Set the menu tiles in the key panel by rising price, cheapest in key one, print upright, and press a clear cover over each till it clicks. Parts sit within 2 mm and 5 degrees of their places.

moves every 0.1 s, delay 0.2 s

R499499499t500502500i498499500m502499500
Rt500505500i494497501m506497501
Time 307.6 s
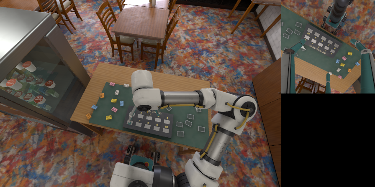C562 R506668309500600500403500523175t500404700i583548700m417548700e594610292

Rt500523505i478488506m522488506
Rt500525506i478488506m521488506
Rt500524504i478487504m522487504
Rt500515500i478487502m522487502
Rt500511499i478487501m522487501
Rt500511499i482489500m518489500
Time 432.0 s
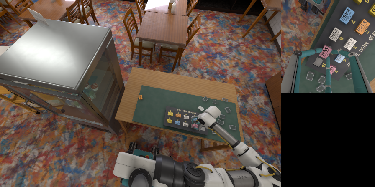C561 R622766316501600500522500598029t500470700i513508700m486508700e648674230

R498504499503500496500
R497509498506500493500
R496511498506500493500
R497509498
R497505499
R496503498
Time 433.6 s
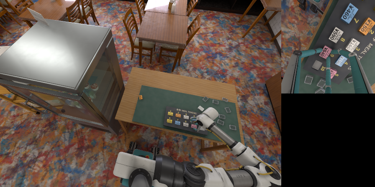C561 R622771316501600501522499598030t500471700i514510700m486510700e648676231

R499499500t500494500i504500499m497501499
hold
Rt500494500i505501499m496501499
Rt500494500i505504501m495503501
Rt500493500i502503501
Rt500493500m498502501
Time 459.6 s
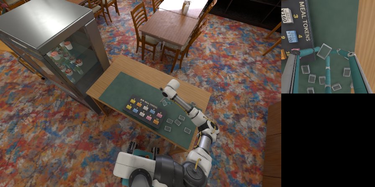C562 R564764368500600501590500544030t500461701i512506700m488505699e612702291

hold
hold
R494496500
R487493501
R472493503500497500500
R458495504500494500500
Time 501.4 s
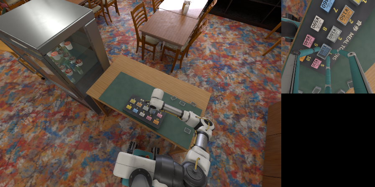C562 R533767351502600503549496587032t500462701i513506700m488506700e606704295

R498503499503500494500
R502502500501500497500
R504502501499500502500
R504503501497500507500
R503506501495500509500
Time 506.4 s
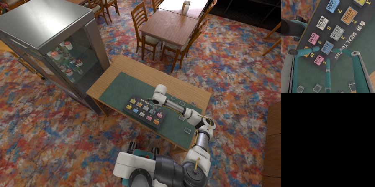C562 R540762352495599491540510591048t500458699i521512699m479512699e609700296

R555497543505470500500
R555498543505470499500
R555498543505469499500
R554499543505469499500
R553500542504470499500
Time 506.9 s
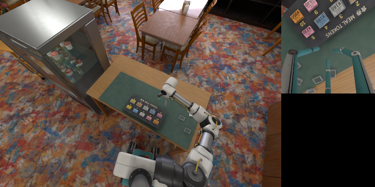C562 R562762370497600495501505600048t500458699i521512699m479512699e614692296

R551504540504471498500e498485509
R545509536504475498500e495489510
R537515529503481498500
R527518521502488499500
R516519512502493499500
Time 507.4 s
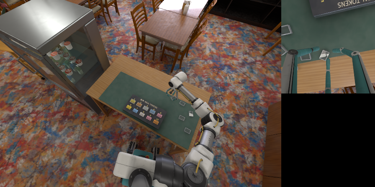C562 R582764386499600499464501593048t500458699i521512699m479512699e612687299

R508516506
R502512502
R500507500
R499503500
hold
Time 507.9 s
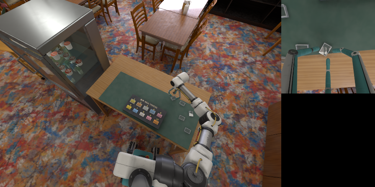C562 R586771389500600500459500591048t500458699i521512699m479512699e610689300

hold
R499499499
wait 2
R499504499
R499510498499501500500
R499514498
R499515499
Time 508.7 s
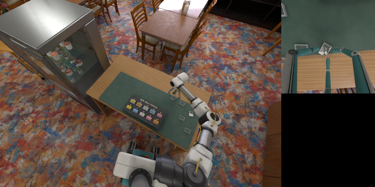C562 R586772389500600500459500591048t500458699i521512699m479512699e610690300

R499512499
R498508499
hold
hold
hold
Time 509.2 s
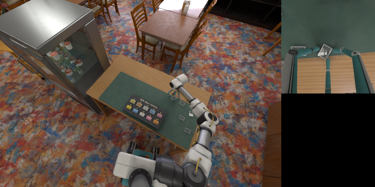C562 R586777389500600499459501591048t500458699i521512699m479512699e608692301

hold
Rt500508501i494497501m506497501
hold
Rt500509500i493496500m507496500
Rt500510499i492495499m508495499
Rt500511499i491493498m509494498
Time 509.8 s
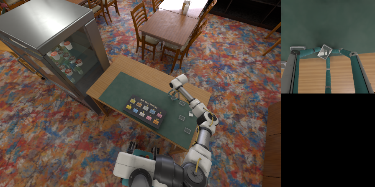C562 R586778389500600499459501591037t500464700i517510701m484510701e608692301

Ri491492497m509492497
Ri491490496m509490496
Ri491489496m509489496
Ri492488496m508488496
hold
hold
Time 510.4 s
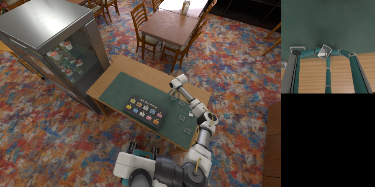C562 R586778389500600499459500591033t500464701i514509701m487508700e608692301

R499491499
R499482499
R498468498
R496460496
R494463493e511484498
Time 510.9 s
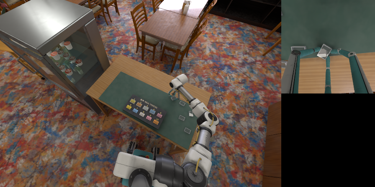C562 R586775389500600499459501591033t500463701i514507700m486507700e609690300

R494472492
R495484493
R496492496
R498496498
hold
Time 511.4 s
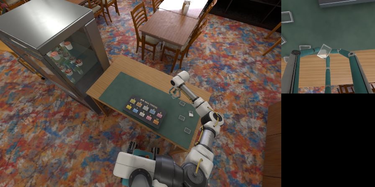C562 R585764387500600500459500591033t500463701i514507700m486507700e613686300

hold
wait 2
R496495495500501500500
R491493489500502500500
R482493478500508500500
R473496466500516500500
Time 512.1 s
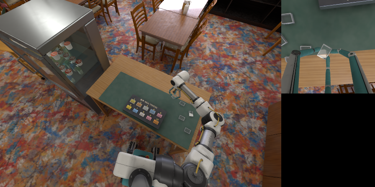C562 R584763386500600499460500592033t500463701i514507700m486507700e614686299

R464498455500526501500
R459499447499533501500
R455498442499538502500
R454498441498540502500e511516479
R455499442498539502500
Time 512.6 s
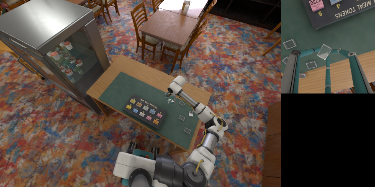C562 R570762369499600500493500600033t500463701i514507700m486507700e619692291

R457500446498537502500
R462502451498532501500
R467503458498527501500
R474505466498518501500
R479507474499511501500
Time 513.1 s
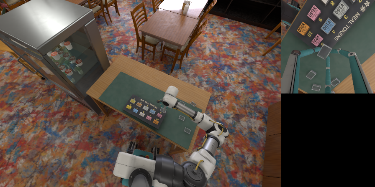C562 R555762350497600499537502593033t500463701i514507700m486507700e621697285

R487508484
R492509491
R496506497499501500500
R498503499
hold
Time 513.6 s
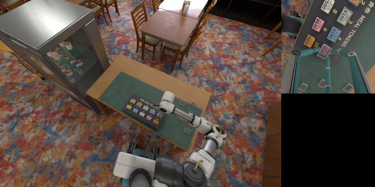C562 R549766342496600499549503587033t500463701i514507700m486507700e620702283

hold
hold
R497501498503500495500
R495503497504500491500
R493504497505500489500
R495504498504500490500
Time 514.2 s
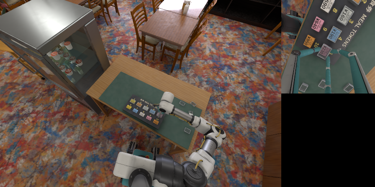C562 R549767341499600500550500587033t500463701i514507700m486507700e619703283

R498503500
R502502500
R503503501499500502500
R504504501497500507500
R503506501496500510500
